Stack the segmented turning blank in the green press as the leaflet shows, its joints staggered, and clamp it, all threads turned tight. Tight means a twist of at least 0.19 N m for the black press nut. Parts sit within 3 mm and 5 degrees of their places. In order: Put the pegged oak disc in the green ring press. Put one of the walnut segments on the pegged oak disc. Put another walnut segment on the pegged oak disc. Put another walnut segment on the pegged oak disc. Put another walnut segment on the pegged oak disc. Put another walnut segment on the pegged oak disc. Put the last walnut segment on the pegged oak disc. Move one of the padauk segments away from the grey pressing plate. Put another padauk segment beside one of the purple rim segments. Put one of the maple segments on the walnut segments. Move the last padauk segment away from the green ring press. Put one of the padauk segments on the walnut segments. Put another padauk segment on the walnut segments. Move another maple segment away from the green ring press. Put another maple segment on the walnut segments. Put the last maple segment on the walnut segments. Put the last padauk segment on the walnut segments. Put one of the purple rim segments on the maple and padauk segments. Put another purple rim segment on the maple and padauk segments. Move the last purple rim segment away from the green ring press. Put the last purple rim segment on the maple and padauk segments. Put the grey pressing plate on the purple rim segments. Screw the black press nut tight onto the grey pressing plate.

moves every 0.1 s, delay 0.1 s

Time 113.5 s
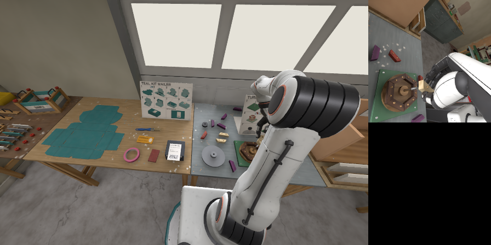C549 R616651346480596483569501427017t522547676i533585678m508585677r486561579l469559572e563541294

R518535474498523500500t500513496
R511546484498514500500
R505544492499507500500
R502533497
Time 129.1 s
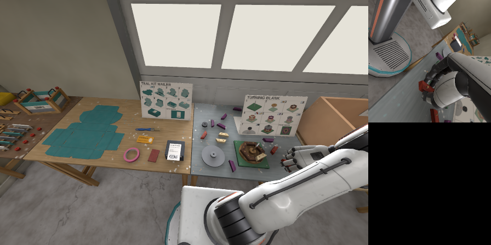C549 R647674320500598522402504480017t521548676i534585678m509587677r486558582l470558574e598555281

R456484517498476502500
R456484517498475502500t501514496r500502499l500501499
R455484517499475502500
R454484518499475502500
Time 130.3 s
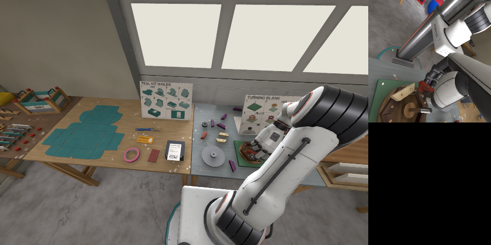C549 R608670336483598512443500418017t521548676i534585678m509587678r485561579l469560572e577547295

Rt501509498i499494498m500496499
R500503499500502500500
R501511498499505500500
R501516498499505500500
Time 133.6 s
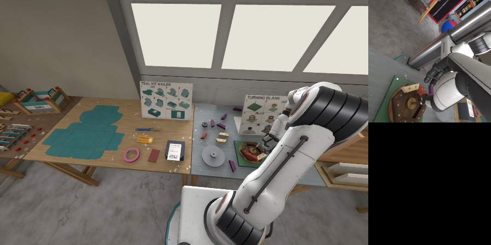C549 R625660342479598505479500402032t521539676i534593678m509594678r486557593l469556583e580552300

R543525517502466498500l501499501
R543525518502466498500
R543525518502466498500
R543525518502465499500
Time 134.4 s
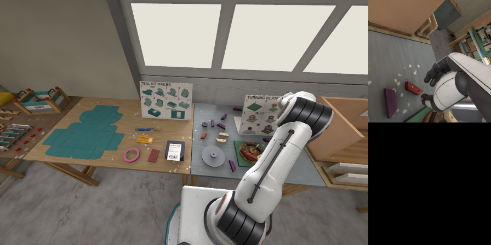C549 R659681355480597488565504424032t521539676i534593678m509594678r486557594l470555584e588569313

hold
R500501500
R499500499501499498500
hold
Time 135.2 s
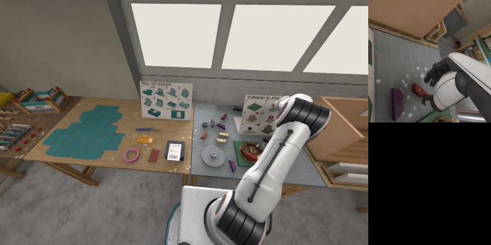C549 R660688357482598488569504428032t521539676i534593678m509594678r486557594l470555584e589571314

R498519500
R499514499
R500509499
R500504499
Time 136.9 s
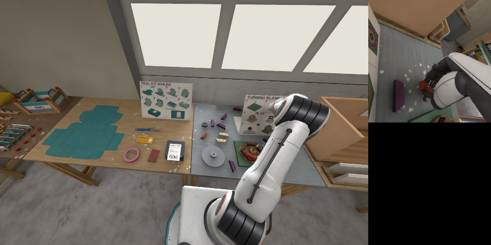C549 R654685356485598486579503439018t521547676i533586678m509587677r486558585l470558576e583562311

R463471491499476498500t501511497i499494498m499495498r500501496l500501497
R461474491499474498500t501512497l500501497
R460475490499473499500t501512497i499493498m500494498r500502498
R465480491499477499500r499502498
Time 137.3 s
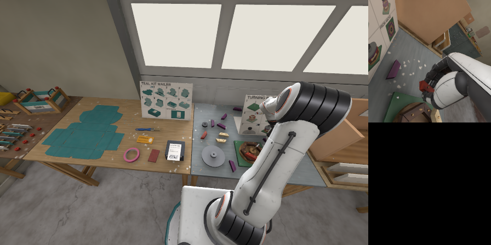C549 R638673352494598481596500473017t521548676i533586677m509586677r486559581l469559573e567545298

R473488492499482500500
R484496495500489501500
R494499498500496501500
R499500499t501510497i499495499m499495498r500501499
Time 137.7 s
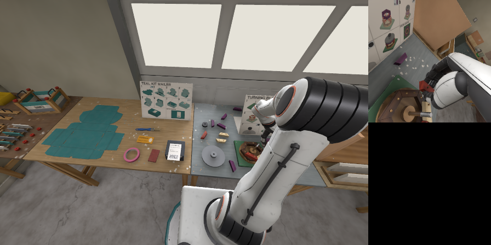C549 R631670350499598480600499492017t521548676i533586678m509586678r485560580l469559572e561539291

Rt501508498m499496498
hold
R498503500499501501500
R495509503496502502500
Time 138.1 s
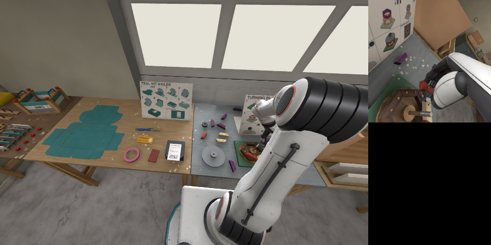C549 R630671350498598479600500491017t521547676i533586678m508586677r486561579l469559572e561540292

R494513504495502503500
R496513503
R498510500t501511497m500495498
R498507499t500509498m500496499
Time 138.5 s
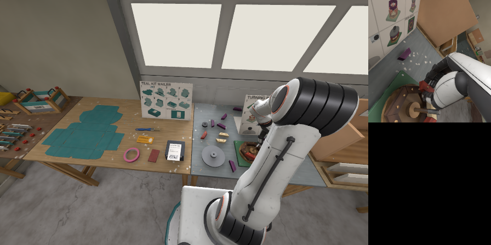C549 R629676351495597474599503489017t521547676i533586678m508586677r486561579l469559572e563543297

R498504499t500508498
R499503499
R499504499
R500506499
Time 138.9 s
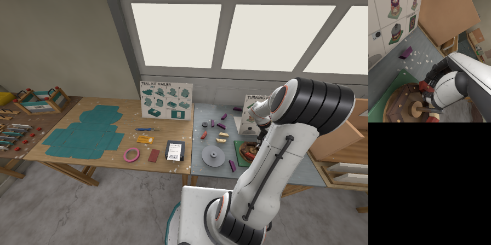C549 R628679351495597475599503489017t521547676i533586678m509586678r486561579l469559572e564544298

R500505499
Rt502509497
Rt502511497m500495498
Rt502512497i500494498
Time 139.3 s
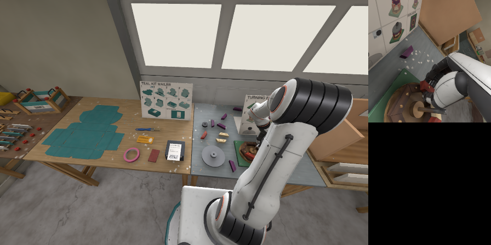C549 R628680351495597475599503489017t521548676i533586678m509586678r486561579l469559572e564544299

Rm500494498
R500499499501499499500
R501496498501497497500t502513496i499494498
R502496498501496497500t501511497i499495499m500496498
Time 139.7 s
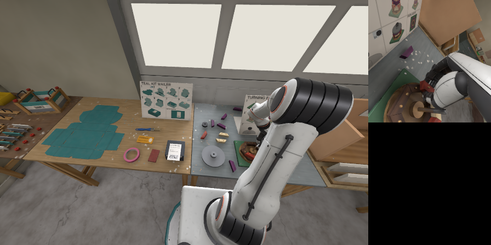C549 R629679351497597475600501491017t521547676i534586678m509586678r486561579l469559572e563543298

R501498498501498498500t501509498i499496499
R500501499t501508498
R499503500
R500505499
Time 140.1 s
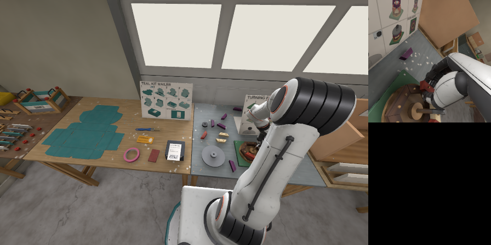C549 R629680351499597476600499493017t521547676i534586678m509586677r486561579l469559572e563543297

R500506499
R500505499
hold
Rt501510497
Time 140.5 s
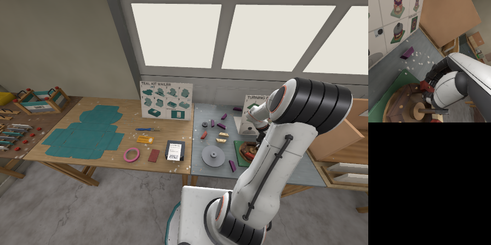C549 R629681351499597476600499493017t521547676i533586678m509586677r486561579l469559572e564544298

Rt502512496i499495498
Rt502513496i499494498m499495498
Rt501507498i500497499m500497499
R500500499t500500501i500500501m501500500
R500499499t500499500i500501500m500501500
R501499499t500499500i500502500m500502500
R501498499t500498500i500503500m500502500
R501495499t500498500i500503500m500503500
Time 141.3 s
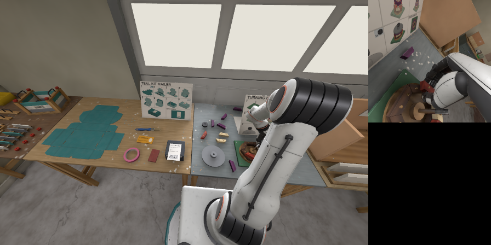C549 R629681351499597476600499493021t521544676i534588678m509588677r486561579l469559572e564544298

R501491499t500495500i500505500m500505500r500500504l501498504
R501487499r500498505l500498504
R501484503501496502500m500503501r500497510l501498508
R502481509503488506500i500501500l501498506
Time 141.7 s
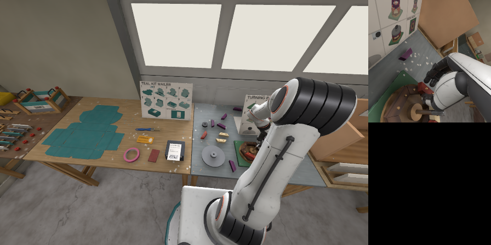C549 R630677351499597476600499494031t521540677i534593678m509593677r486559584l469557576e563542295

R504482514505480510500r500500505l500500504
R506485518506475513500r500500503l500500502
R505488521506473513500r500500503l501500503
R503489522506473510500l501500502
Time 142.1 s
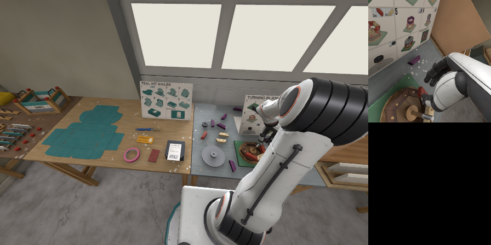C549 R631671358490598481596514525033t521539676i534593678m509594678r486558592l469556582e563539288

R494490521506473507500r500499502l501500502
R481490523507473505500
R468489523508474504500
R457490522509476503500
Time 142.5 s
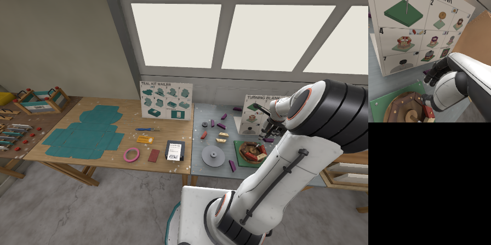C549 R626667368488598483576520561033t521539676i534593678m509594678r486557594l470556585e562537284

R452492519510478502500
R450494517510481501500
R452494516509483501500
R456495514509485502500
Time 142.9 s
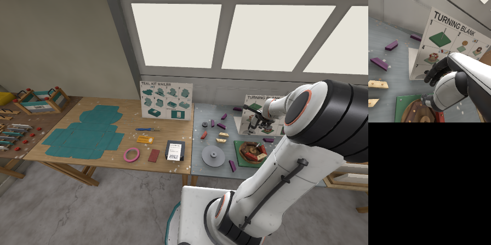C549 R606664377492599492553511584033t521539676i534593678m509594678r486557594l470556585e556534279

R462496512509488502500
R468498510508489502500
R473500508506491503500
R476503507506492503500
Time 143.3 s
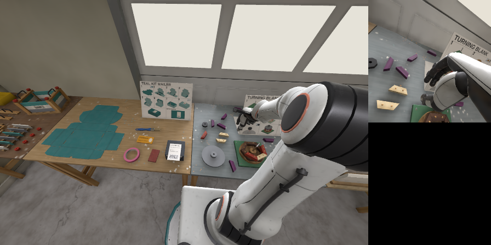C549 R592663383492600501536502593033t521539676i534593678m509594678r486557594l470556585e553533277

R479504507506493502500
R482507506505494502500
R484510506504494502500
R485515505504495501500
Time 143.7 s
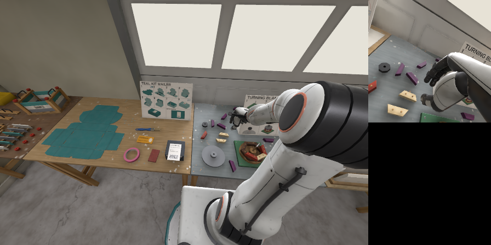C549 R583666386490599507526496596033t521539676i534593678m509594678r486557594l470556585e554534279

R487519504504496501500
R489525503504496501500
R493529503503497501500
R496529501
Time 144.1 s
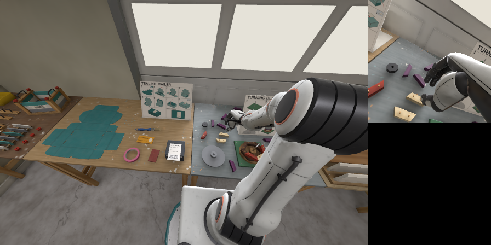C549 R578675388489599510520492598033t521539676i534593678m509594678r486557594l470556585e557537287

R499523500
R499513499501500500500
hold
hold
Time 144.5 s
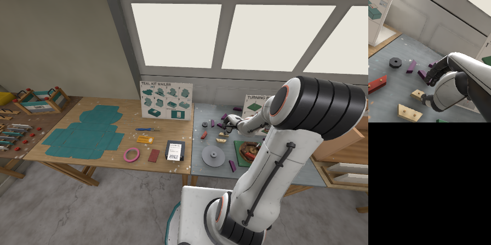C549 R577684388488599511519492598033t521539676i534593678m509594678r486557594l470556585e559540292

hold
R501510495
R503521491501501500500
R503525492
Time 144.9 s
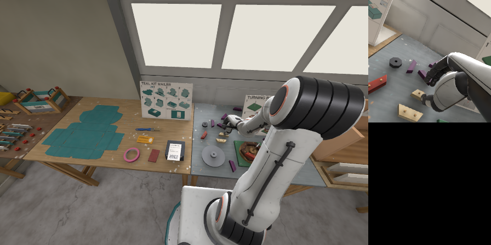C549 R577687387488599511519491598033t521539676i534593678m509594678r486557594l470556585e561541295

R501520497
R500514499
R500509499
R500505499
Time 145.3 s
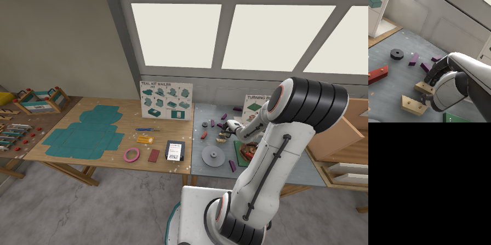C549 R577695386488599512520491598033t521539676i534593678m509594678r486557594l470556585e563544300

hold
hold
hold
Rt500504500i500494500m500494500
R500502499t500510500i500490500
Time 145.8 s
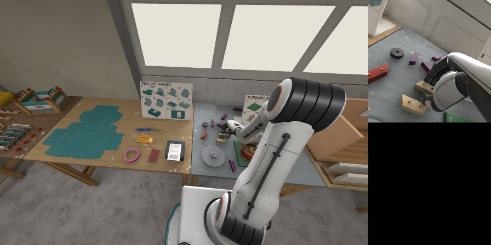C549 R577695386488599511520491598032t521540676i534593678m509593678r486557594l470556585e563544300

Ri500495500m500494500
Rt500504500i500495500m500495500
Rt500501499i500498499m500498499r500500499
Rt501507498i499495499m499496498r500501497l500500497
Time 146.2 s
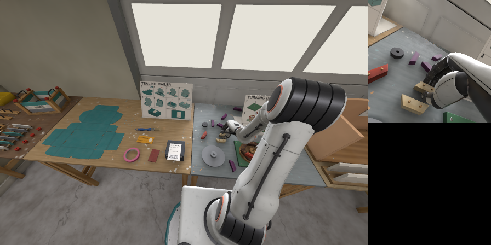C549 R577695386488599512520491598019t521545677i534586679m509587679r486557594l470556585e563544300

Rt501513496i499493498m499495497r500500496
Rt501514496i499493498r500500496l501500496
R499492499t501515496i499493498m500494498r500500496l501501496
R499476499r500500496
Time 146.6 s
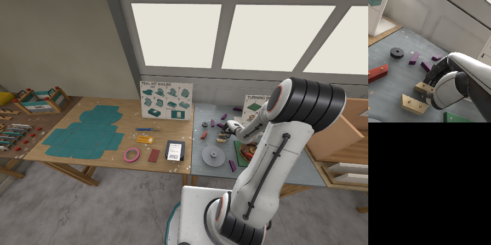C549 R577695386488599511520491598017t521546676i534584678m509586677r486557590l470556581e563544299

R500460499r500501496l501501497
R501452499499500501500t501512497r500501496l500501497
R503454497498501501500t502513496i498492497r500501496l500501497
R506459497498503501500r499501496l500501497
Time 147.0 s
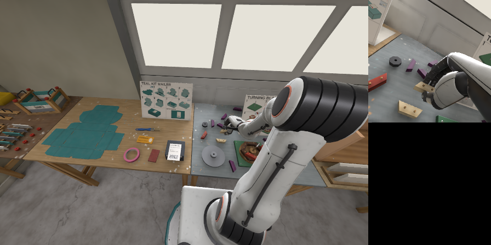C549 R578678386488599512520491598017t521546676i534584678m509586678r486558584l470558576e556536285

R509466496498505501500r499501497l500501497
R513474495497506501500i499493498r499501497
R517481494496508501500
R519487493496509501500r500502499
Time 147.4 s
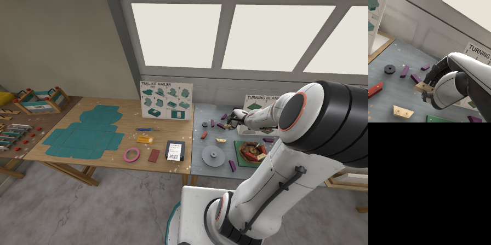C549 R582665384488599510528494596017t521546676i533584678m509585678r486559580l469559573e553533276

R521492493496510501500
R524495493496511501500
R527498492495512501500
R529501490495513502500
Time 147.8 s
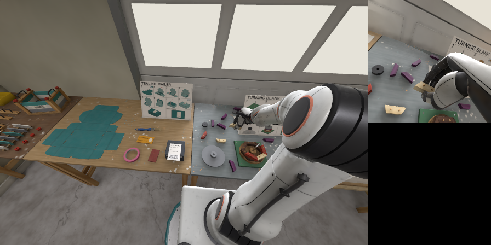C549 R592661381487599507543500590017t521547676i533585678m509586678r486560580l469559573e553533275

R531502490495515502500
R535503488495516502500
R540503487495519502500
R547504485495522503500
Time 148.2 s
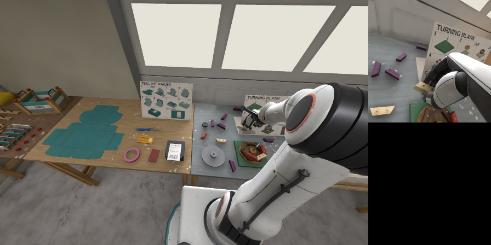C549 R606662377483598504562508578017t521547676i533585678m509586678r486560580l469559573e556534277

R553504483495524503500
R555504482495526504500
R555503481496527503500
R554503480497529502500
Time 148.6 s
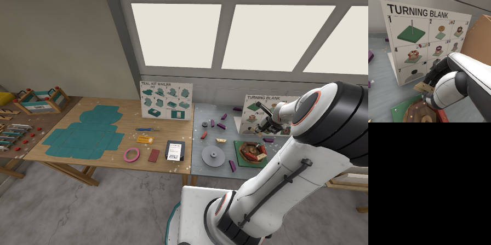C549 R628664370477597505585518549017t521547676i533585678m509586678r486560580l469559573e564537281

R548504479498531501500
R540504479499533499500
R529504479498534498500t500514496r499501499
R517504481498533497500
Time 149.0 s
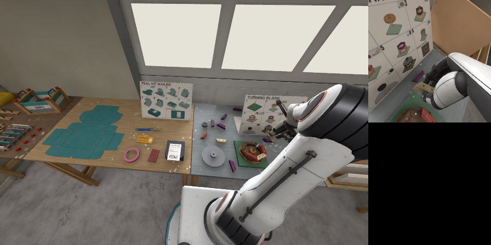C549 R647666362478596515598521505017t521547676i533585678m509586678r486560580l469559573e569539284

R510505482498534495500
R506505483497534493500
R505505483495536493500
R505506484494536493500
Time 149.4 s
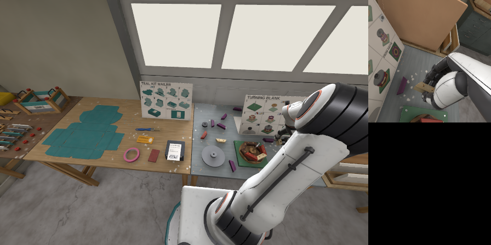C549 R653668355494598520588515455017t521547676i533584678m509586678r485561580l469559573e570541289

R506512486493534494500
R505528489493529495500
R503542491493523496500
R501542494495514498500
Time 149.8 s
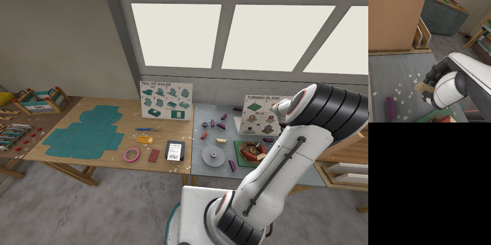C549 R657676349510599511559503419017t521547676i533584678m509586678r485561580l469559573e578552302

R500530497
R499515498
hold
R498499499
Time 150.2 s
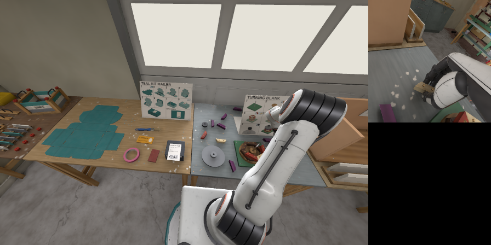C549 R657687347512599507552499415017t521547676i533584678m509586678r485561580l469559573e580556306

Rt501509498i499494498m500496498l500500499
hold
hold
R499503500498500498500i499495499r500501500
